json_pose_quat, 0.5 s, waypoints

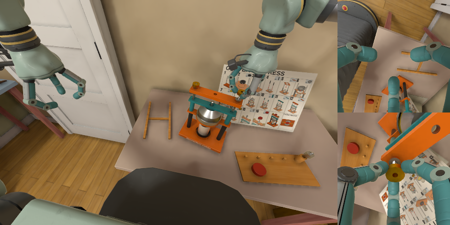R 502 -154 316, 1 0 -100, 100 4 1, 22, tips 0 -17 146, 17 10 146, -18 10 146. L 333 372 339, 1 0 -100, 64 77 0, 50, tips 0 33 133, 28 -16 134, -28 -16 134. Base. Camera 103 17 600, 67 14 -73, 20 -98 0
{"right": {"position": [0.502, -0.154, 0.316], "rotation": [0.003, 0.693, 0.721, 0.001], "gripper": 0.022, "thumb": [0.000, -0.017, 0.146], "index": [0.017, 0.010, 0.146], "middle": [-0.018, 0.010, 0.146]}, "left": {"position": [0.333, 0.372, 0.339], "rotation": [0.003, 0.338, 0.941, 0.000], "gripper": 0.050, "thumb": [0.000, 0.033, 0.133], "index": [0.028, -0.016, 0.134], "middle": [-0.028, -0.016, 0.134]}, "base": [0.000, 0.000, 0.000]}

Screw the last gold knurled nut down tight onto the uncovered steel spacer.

{"right": {"position": [0.500, -0.154, 0.301], "gripper": 0.008, "thumb": [0.000, -0.006, 0.141], "index": [0.001, 0.003, 0.138], "middle": [-0.001, 0.002, 0.138]}, "left": {"index": [0.029, -0.016, 0.134]}}
